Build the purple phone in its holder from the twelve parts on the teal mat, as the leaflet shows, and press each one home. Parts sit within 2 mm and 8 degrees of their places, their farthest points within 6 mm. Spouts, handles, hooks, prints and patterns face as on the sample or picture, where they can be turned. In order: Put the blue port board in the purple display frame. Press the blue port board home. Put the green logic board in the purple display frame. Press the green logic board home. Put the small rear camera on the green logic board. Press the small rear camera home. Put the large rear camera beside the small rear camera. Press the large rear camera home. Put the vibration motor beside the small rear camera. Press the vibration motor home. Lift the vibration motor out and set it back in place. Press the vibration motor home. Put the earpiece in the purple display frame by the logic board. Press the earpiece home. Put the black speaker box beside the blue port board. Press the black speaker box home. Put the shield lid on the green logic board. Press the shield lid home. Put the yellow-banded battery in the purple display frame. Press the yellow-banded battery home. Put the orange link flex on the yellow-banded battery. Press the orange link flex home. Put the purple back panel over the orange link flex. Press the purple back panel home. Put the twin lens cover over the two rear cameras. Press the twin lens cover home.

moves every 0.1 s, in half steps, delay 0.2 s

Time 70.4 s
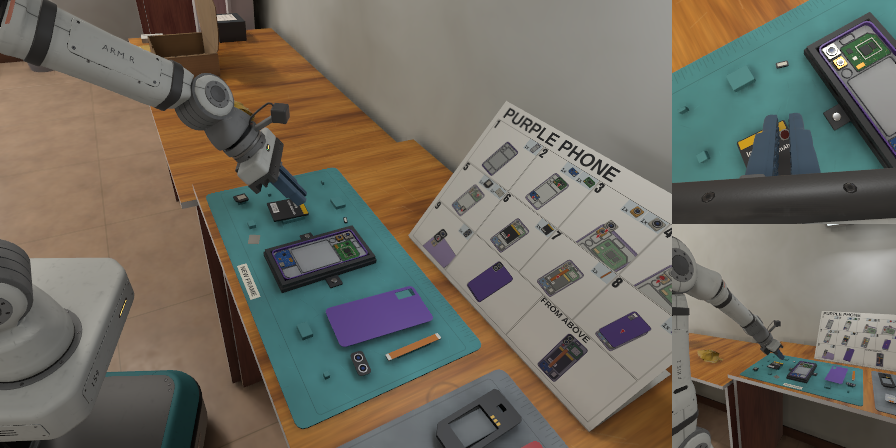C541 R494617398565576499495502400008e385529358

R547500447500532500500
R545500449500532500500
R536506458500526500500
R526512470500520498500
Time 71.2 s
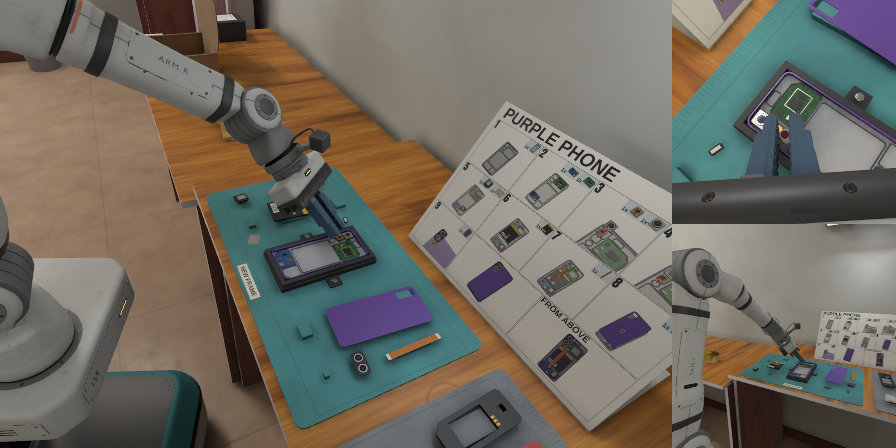C541 R509620381560576476460503409008e399532363

hold
hold
R498508500
R498514500
R500514500
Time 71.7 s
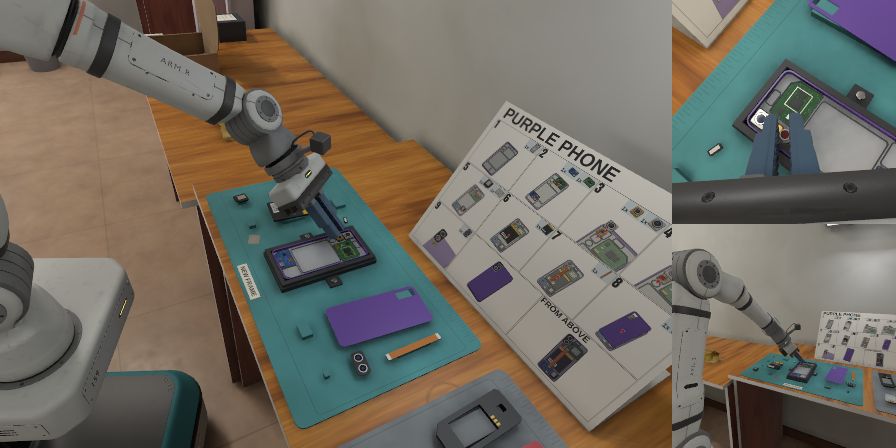C541 R509620382560576476459503409008e399532363

R500510500
R500508500
R500508500
R500506500
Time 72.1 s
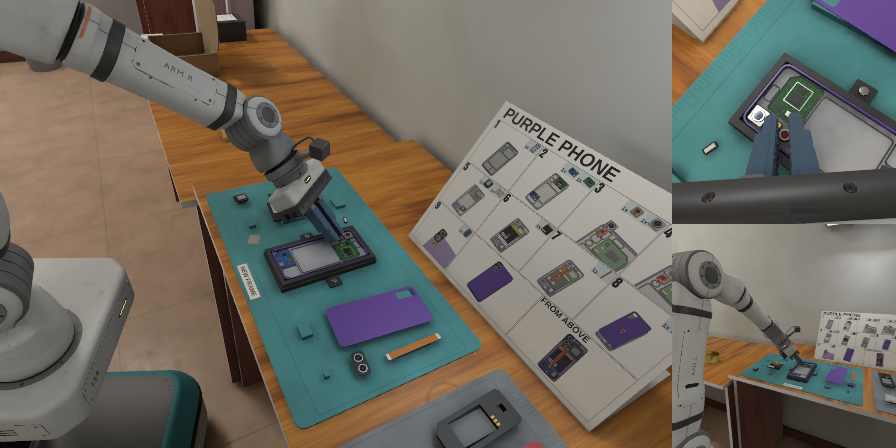C541 R508623382560576476459503409008e400532364

R500506498
hold
hold
R500504500
R500502500500500502505
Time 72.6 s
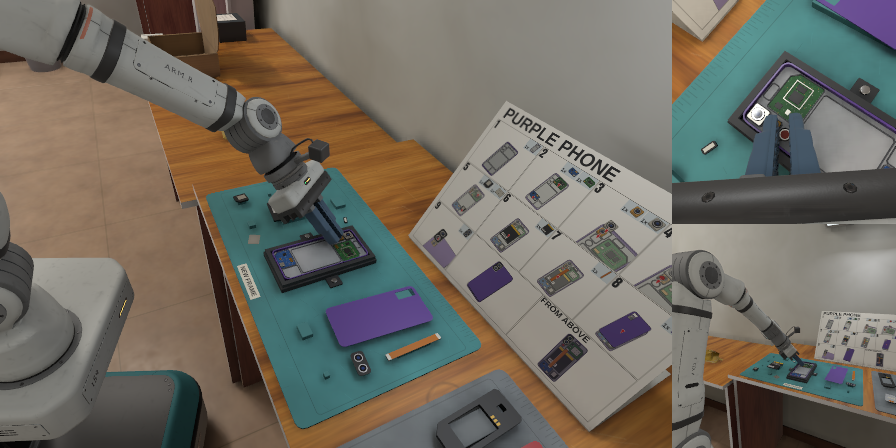C541 R508623382560576476459503409008e401532364

hold
hold
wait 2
R500496500
R500490500
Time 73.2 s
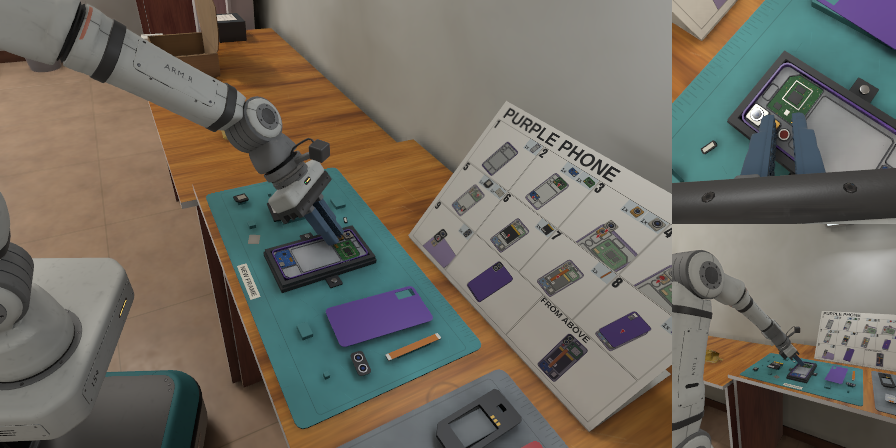C541 R508623382560576476459503409013e401532364

R500488500
R500492500500500500497
R502496500498500500500
R500498500494500501500
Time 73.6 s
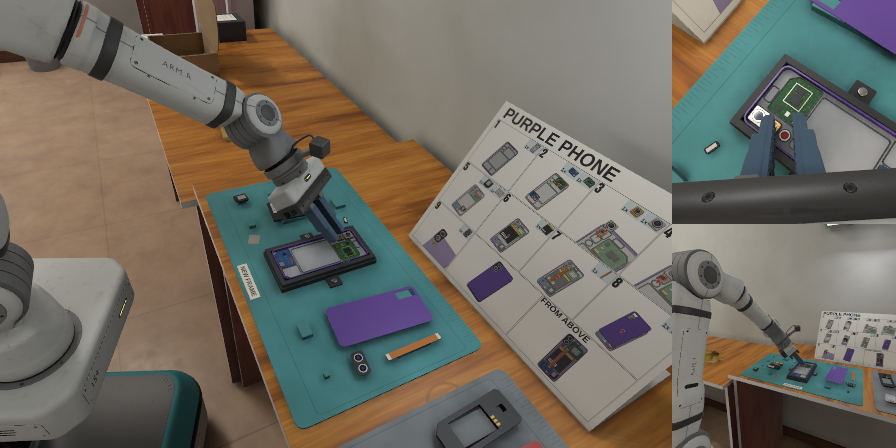C541 R508622382560577476459503409013e400532363

R500500500496500501497
hold
R500500500500500500497
R500500500
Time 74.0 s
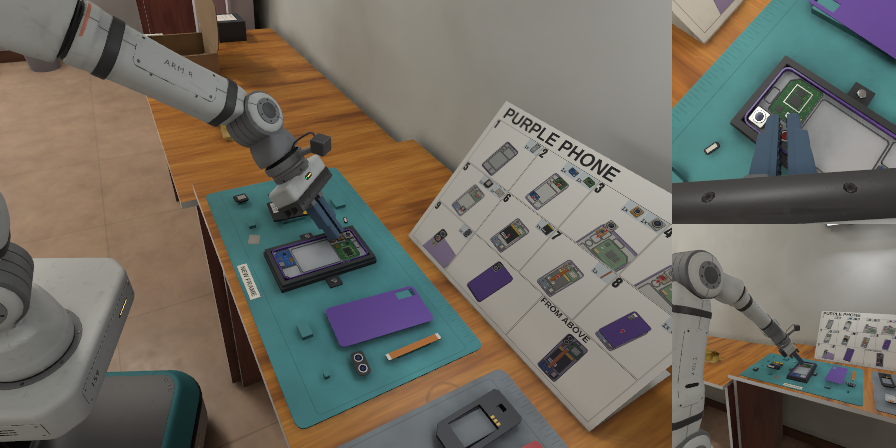C541 R509621382559576474459500409005e400532364

hold
hold
R500504500
R498510500
R498514500
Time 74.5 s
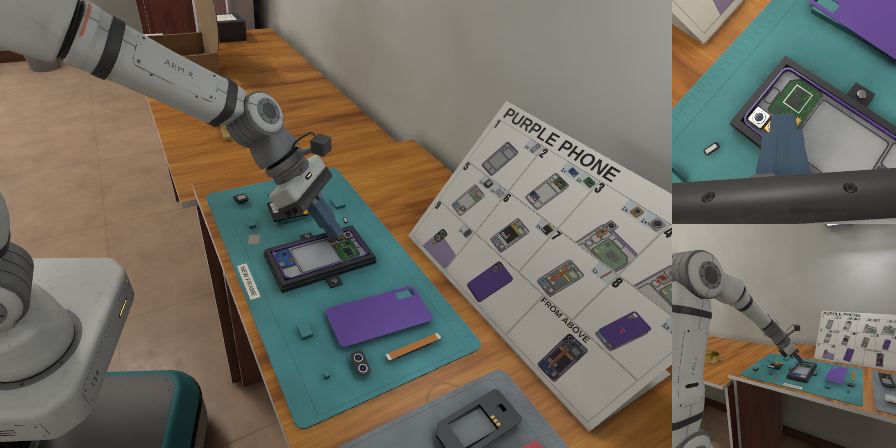C541 R509621382559576474460500409000e400532364

R500518500
R502522500
R502532500
R502536500501500504500
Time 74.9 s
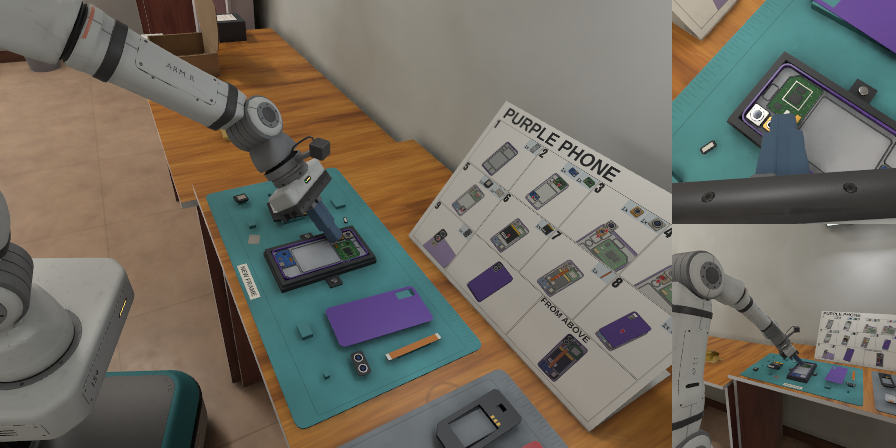C541 R508623382560576474460501409000e401532364

R502538500
hold
hold
R502526500
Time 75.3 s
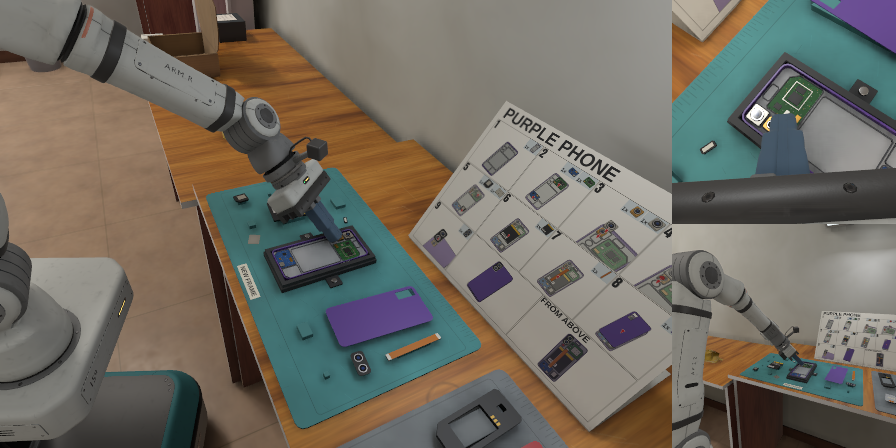C541 R508623382561575474460501409000e401532364

R502514500
R500502500
R500492500
R500484500
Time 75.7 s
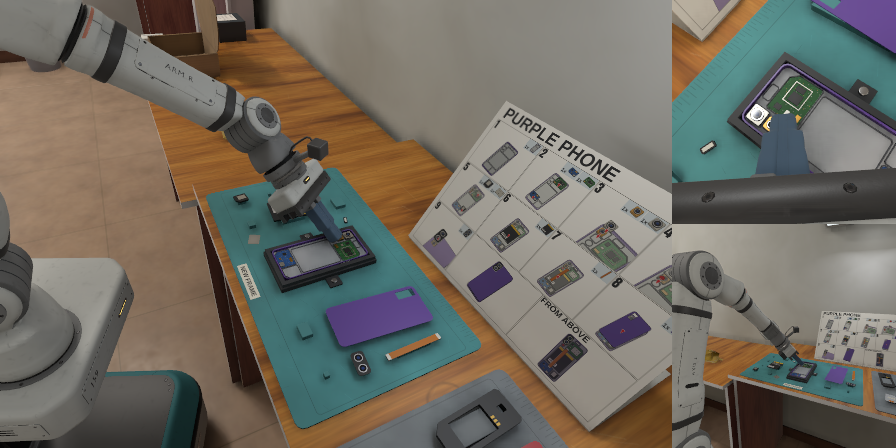C541 R508623382561575474460501409000e401532364

R500484500
R500492500
hold
hold
